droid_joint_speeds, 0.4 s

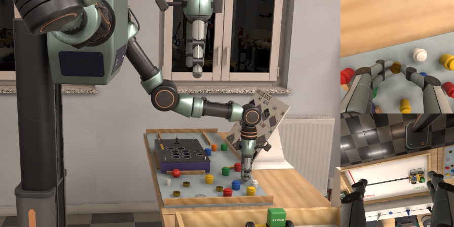R joints 29 97 125 -67 109 127, 331 -400 534, 0 0 -100, 0 100 0, 126, tips 0 -75 146, 12 74 147, -12 74 147. L joints 28 6 55 6 -83 78, 558 294 36, 0 0 -100, -14 -99 0, 12, tips 0 14 143, 12 -15 146, -12 -15 146. Torso joints 906. Base. Camera 296 -1305 649, -2 97 -23, 100 2 2

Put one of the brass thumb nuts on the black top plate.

[-0.01, 0.02, 0.00, 0.01, -0.02, -0.01, 0.00, 0.000, 0.000, 0.000, 0.000, 0.000, 0.000, 0.000, 0.000, 0.000, -0.32, 0.42, 0.58, 0.40, -0.27, 0.88, 1.00, 0.000, 0.000, 0.000, 0.000, 0.000, 0.000, 0.000, 0.000, 0.000, 0.000, 0.000, 0.000, 0.000]
